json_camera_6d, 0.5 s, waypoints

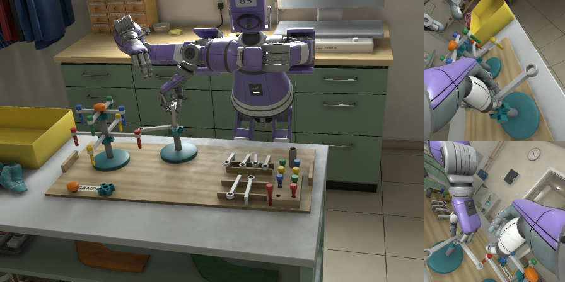R -239 -243 1797, 22 97 14, 32 6 -94, 22, tips 15 29 124, 24 66 126, 6 65 126, -10 40 66. L -139 -113 1815, 13 94 31, 99 -11 -8, 6, tips 15 -36 124, 23 -58 125, 7 -57 125, -10 -43 55. Base. Camera 934, -9 -87 -48
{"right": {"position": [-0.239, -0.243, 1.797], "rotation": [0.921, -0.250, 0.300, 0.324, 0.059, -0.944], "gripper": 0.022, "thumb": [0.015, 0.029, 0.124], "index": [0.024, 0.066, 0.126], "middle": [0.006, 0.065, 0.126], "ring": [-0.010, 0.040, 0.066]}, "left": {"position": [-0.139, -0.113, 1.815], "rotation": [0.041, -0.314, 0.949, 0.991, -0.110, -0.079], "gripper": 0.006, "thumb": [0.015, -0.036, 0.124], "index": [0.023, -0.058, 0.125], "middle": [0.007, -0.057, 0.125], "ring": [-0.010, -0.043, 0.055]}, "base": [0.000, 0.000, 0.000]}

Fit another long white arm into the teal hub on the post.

{"right": {"position": [-0.239, -0.242, 1.797], "rotation": [0.921, -0.250, 0.300, 0.324, 0.059, -0.944], "gripper": 0.022, "thumb": [0.015, 0.029, 0.124], "index": [0.024, 0.066, 0.126], "middle": [0.007, 0.065, 0.125], "ring": [-0.010, 0.040, 0.065]}, "left": {"position": [-0.139, -0.110, 1.815], "rotation": [0.057, -0.327, 0.943, 0.990, -0.101, -0.095], "gripper": 0.000, "thumb": [0.017, -0.055, 0.118], "index": [0.022, -0.048, 0.121], "middle": [0.006, -0.048, 0.121], "ring": [-0.010, -0.043, 0.055]}, "base": [0.000, 0.000, 0.000]}
